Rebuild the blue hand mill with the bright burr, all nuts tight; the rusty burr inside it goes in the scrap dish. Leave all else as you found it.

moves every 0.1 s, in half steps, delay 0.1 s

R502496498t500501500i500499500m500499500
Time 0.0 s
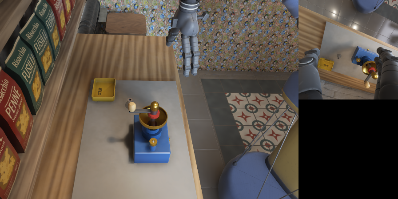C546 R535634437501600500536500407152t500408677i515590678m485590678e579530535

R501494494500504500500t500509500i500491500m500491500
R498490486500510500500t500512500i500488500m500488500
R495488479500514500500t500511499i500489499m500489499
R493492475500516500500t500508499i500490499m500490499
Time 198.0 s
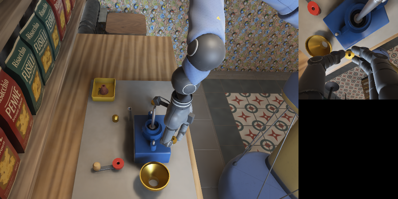C546 R528673374500600500558500581015t500481676i515517677m485521678e549551475

R432490498500522502500
R462504497500512502500
R486506498
R498502498502502502500
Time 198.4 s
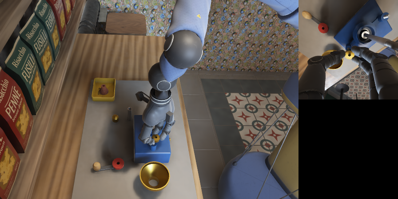C546 R515672373501600500569500572015t500481676i515517677m485521678e548552473

hold
R502496498500500502500
Rt500508497i500495499m500491497
R500498500499500496500
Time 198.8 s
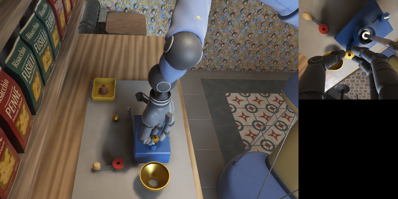C546 R515672373500600500569500572015t500481676i515517677m485521678e548552472

R498500500499500494500i500494498
R498504500501500494500
R502506500
R504506499
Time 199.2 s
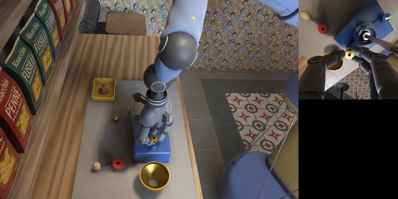C546 R514673373504600500569498572016t500481676i515518678m485521678e548554472

R504504499
R502504498
R502504500
R502502500
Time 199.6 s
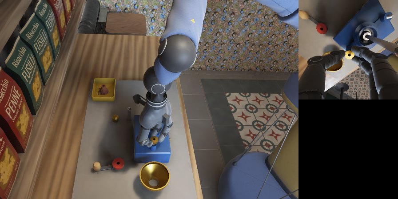C546 R514675373504600500569498572016t500481676i515518678m485521678e547555471

hold
hold
R504504499500500504500t500512495i500492497m500488495
R504510499501506508500t500520490i500485494m500481492
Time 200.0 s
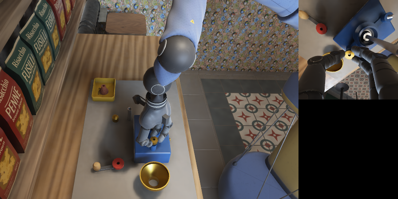C546 R514675374503600500569498572016t500481676i515518678m485521678e547555472

R504508500501540506500t500516493i500489496m500485494
R504500500500578502500t500512496i500493498m500488496e489526509
R504498502500598500500
R504498502500602500500t500514494i500492497
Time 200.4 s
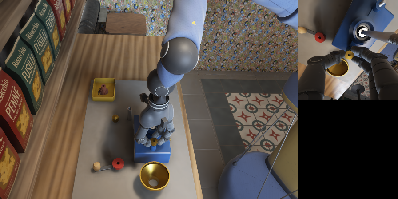C546 R514677374500600500594500534015t500480676i515517677m485520677e545559473

R504500500500602500500t500514494e487536508
R504498500500602500500t500512495i500494498m500489496
R504498500500602500500t500511496i500495498m500490496
R502500500500602500500e489530507
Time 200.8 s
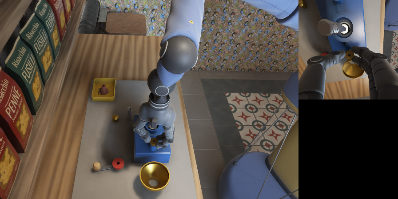C546 R514677374500600500596500470015t500480676i515517677m485520677e544564475

R502498500500602500500i500494498m500489496
R504498500500604500500t500513495i500492497m500487496
R502500498500582500500t500506498i500496499m500493498e494520501
R502498498500542500500t500499500i500499500m500499500e500498496
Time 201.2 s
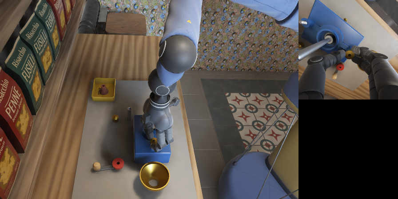C546 R515677375500600500547500412016t500481676i515518677m485521677e542570477

R500498498500490500500t500498500i500501500m500501500e509470489
R498500498500444500500t500497500i500503500m500503500e512464487
R500498498500414500500t500497500i500504500m500504500
R500498498500402502500
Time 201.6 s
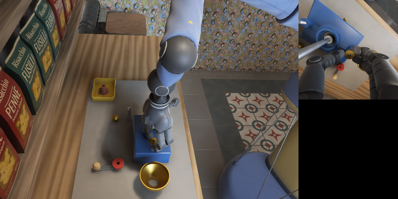C546 R515677374500600500570500429022t500477676i515521678m485523678e544564475

R500496498500398502500m500501500e510474487
R502496498500398502500m500499500
R502494496500400502500t500498500i500502500
R504498497502404500500m500499500
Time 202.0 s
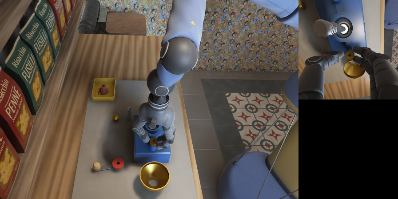C546 R514677374500600499600500494025t500476676i515523678m485524678e546558474

R502498496502408500500t500500501i500500501
R502498496500406500500t500504500i500496500m500496500
R504496497500402502500t500505500i500495500
R504496499500422502500m500496501
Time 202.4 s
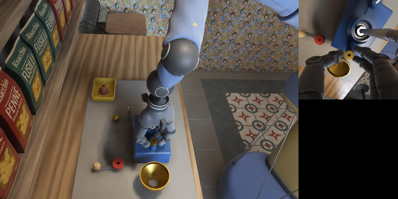C546 R514677374500600500586500551022t500477677i515522678m485522678e547555471

R504496499500460500500t500507498i500495499m500496499
R502498500500512500500t500521491i500485494m500486494
R502498500500560500500t500530484i500479490m500479490
R502498500500592500500t500524488i500484493m500483493e487532510
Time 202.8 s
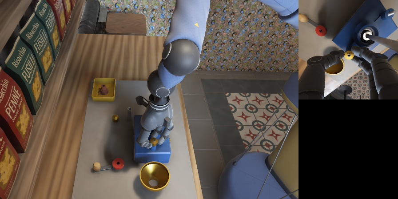C546 R514677374500600500577500564016t500480676i515517677m485519677e548553471

R502496500500602500500t500519492i500488496m500486495
R504494500500604500500t500520492i500487496m500484494
R504496500500602500500t500524489i500484494m500481492e486532512
R504496500500602500500t500523490i500485494m500481493
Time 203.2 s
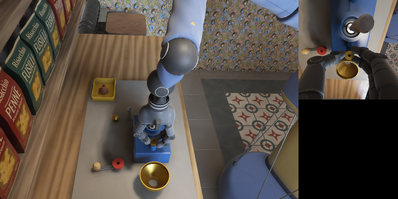C546 R514677374500600500600500497015t500481676i515516677m485520677e546559473

R504496500500602500500t500521491i500487495m500483494
R502496500500602500500t500519492i500488496m500484495e489532509
R502496500500602500500t500517493i500489496m500485495
R502496500500596500500t500513495i500492497m500489496e491524505
